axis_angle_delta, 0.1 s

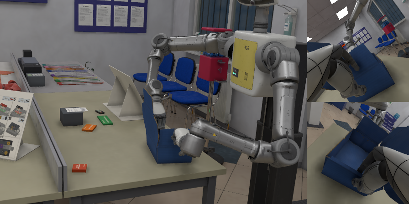R 467 -114 62, -3 8 -100, 9 99 8, 0, tips 17 42 132, 18 60 134, 7 48 68, -12 46 61. L 460 159 90, -4 -64 -77, 4 77 -64, 26, tips 14 -21 134, 17 -80 135, 6 -47 80, -11 -43 72. Base. Camera 984 1581 667, -26 -93 -25, -97 25 5

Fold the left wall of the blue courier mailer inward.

right position: -0.1 0.0 -0.3; rotation: -0.33 0.89 0.30 0.1; thumb: 0.5 3.7 -2.1; index: 0.7 -3.8 -2.3; middle: 0.0 0.1 -0.1; ring: 0.0 0.0 -0.1
left position: -0.2 -1.4 0.2; rotation: 1.00 -0.06 0.07 7.4; gripper: 2.8; thumb: 0.0 -0.1 0.0; index: -0.1 -0.2 0.0; middle: 0.0 0.0 0.0; ring: 0.0 -0.1 0.0
base: 0.0 0.0 0.0
